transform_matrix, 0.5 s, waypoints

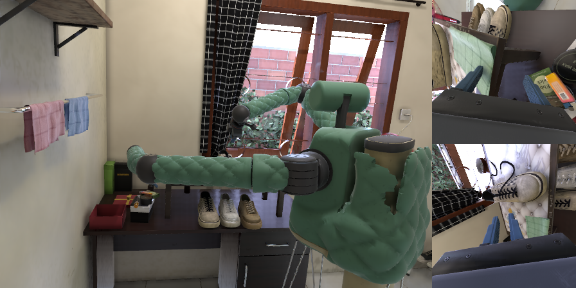R 667 -46 1182, 58 -40 -71, -59 40 -70, 20. L 910 237 931, -40 -59 -70, 40 58 -71, 88. Base. Camera -438 1146 1457, 71 -68 -19, -69 -72 6
right matrix: -0.566 -0.587 0.579 0.667 -0.825 0.402 -0.398 -0.046 0.001 -0.703 -0.711 1.182; gripper: 0.020
left matrix: -0.824 0.396 -0.405 0.910 0.567 0.580 -0.586 0.237 0.003 -0.712 -0.702 0.931; gripper: 0.088
base: 0.000 0.000 0.000

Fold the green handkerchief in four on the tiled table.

right matrix: -0.566 -0.587 0.579 0.667 -0.825 0.402 -0.398 -0.046 0.001 -0.702 -0.712 1.181
left matrix: -0.824 0.397 -0.404 0.915 0.566 0.581 -0.585 0.244 0.002 -0.710 -0.704 0.938
